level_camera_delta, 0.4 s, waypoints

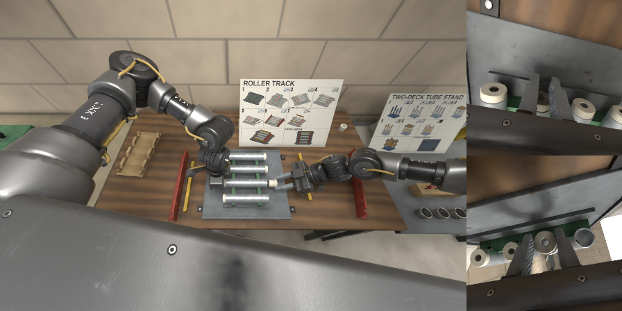R 177 610 260, -79 62 0, -1 0 -100, 31. L -55 613 262, 0 100 0, 1 0 100, 16. Base. Head 10 57. Camera 662, 0 84 54, 100 0 0

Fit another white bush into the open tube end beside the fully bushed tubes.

R497500500500500500469 L502500500 B500500500
